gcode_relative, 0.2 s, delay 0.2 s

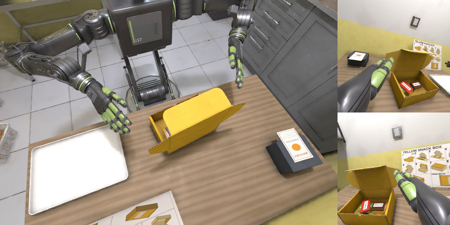R 499 -171 994, 19 76 -62, 97 -7 22, 30, tips 55 104 74, 27 144 97, 4 153 102, -17 145 97, -40 122 85. L 464 185 988, 15 -79 -60, -99 -9 -12, 30, tips 56 -104 74, 27 -143 96, 5 -153 102, -17 -145 97, -40 -123 85. Base. Camera 791 -144 1447, -43 17 -89, 35 94 1

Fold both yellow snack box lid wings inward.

T1 G91 G1 X38.3 Y10.0 Z12.1 A5.5 B3.2 C-1.2 S29.6
T2 G91 G1 X39.1 Y-8.6 Z12.6 A-4.7 B2.3 C4.6 S29.5
T2 M100 (thumb) -1.1 0.6 -0.1
